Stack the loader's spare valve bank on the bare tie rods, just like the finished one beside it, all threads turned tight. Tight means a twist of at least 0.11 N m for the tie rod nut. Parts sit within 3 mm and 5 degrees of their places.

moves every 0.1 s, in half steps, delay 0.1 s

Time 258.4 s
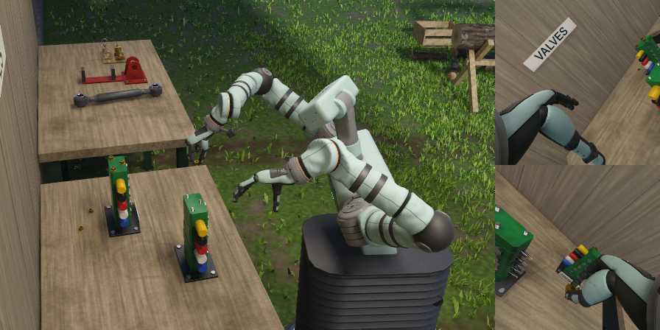C530 R471723637500600500402500482002t513529605i513550605m505538553e520685712 L516687531467594498594533506081t513511603i520412605m505410605e614686509

B504474540
B505469548
B505464555
B506459562
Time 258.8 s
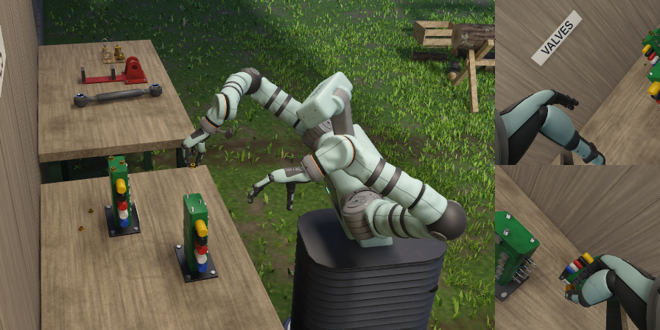C530 R469723632500600500404500471002t513529605i513550605m505538553e508685712 L525687532467594494593533517081t513511603i520412605m505410605e625686521

B507456567
B508453571
B509451575
B509449579
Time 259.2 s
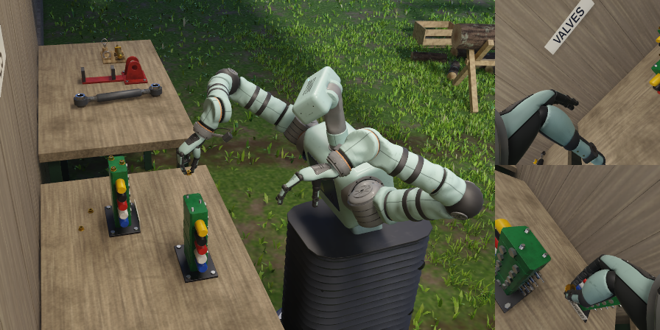C530 R466723621500600500412500452002t513529605i513550605m505538553e489685707 L542687534469594487587533535081t513511603i520412605m505410605e642686544

B509448580
B510448580
B510448579
B509449578
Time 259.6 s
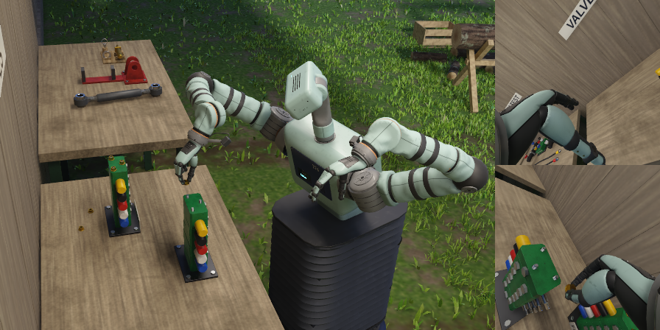C530 R466723607500600500426500432002t513529605i513550605m505538553e467685696 L560687542473594480576533556081t513511603i520412605m505410605e655686575

B508451575
B508454571
B507457566
B507461561
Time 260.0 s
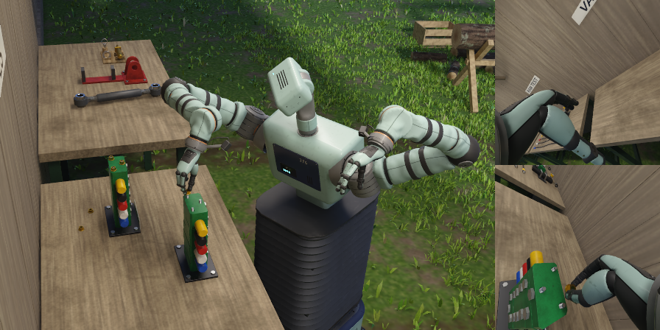C530 R468723595500600500444500417002t513529605i513550605m505538553e449685682 L575687553479594475561533572081t513511603i520412605m505410605e660686607

B506465555
B505469547
B503474538
B502480530
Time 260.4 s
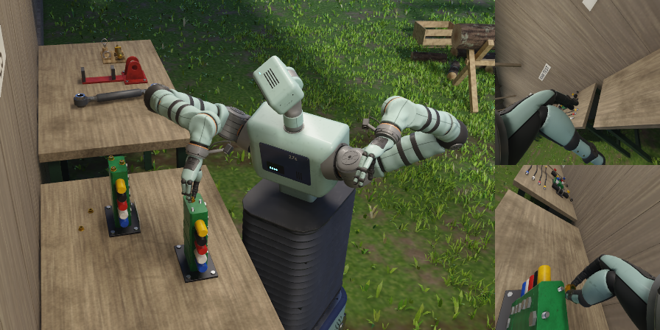C530 R472723586500600500459500409002t513529605i513550605m505538553e439685668 L585687562483594471548533581081t513511603i520412605m505410605e659686631

B502487521
B501493512
hold
hold
